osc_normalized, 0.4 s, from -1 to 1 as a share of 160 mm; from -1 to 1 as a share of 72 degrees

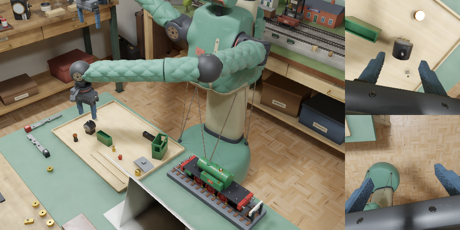R 558 -450 330, 0 0 -100, 0 -100 0, 110. L 896 -132 109, 0 0 -100, 15 -99 0, 61. Base. Camera 1679 924 1047, -64 -49 -60, -61 79 1

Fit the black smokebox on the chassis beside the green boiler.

[0.000, 0.000, 0.000, 0.000, 0.000, 0.000, -1.00, 0.000, 0.001, -0.254, 0.000, 0.000, 0.000, -0.12, 0.000, 0.000, 0.000]
